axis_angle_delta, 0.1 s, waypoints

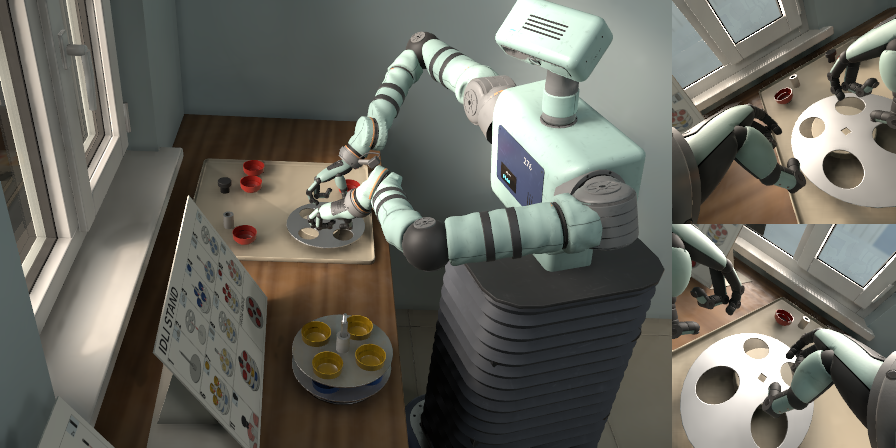R 404 -318 68, 9 30 -95, 98 -19 3, 26, tips 13 13 91, 13 66 92, 5 36 62. L 427 -218 75, -6 -33 -94, -97 22 -1, 26, tips 14 -13 91, 13 -66 91, 5 -36 62. Base. Camera 842 1094 1070, -25 -77 -58, -96 28 5

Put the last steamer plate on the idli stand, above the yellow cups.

right position: -0.2 -2.4 -0.9; rotation: 0.37 0.03 -0.93 3.2; gripper: 2.6; thumb: 0.0 0.0 0.0; index: 0.0 0.0 0.0; middle: 0.0 0.0 0.0
left position: -0.2 -3.8 -1.6; rotation: -0.74 -0.44 -0.51 0.6; gripper: 2.6; thumb: 0.0 0.0 0.0; index: -0.1 0.0 0.0; middle: 0.0 -0.1 -0.1
base: 0.0 0.1 0.0
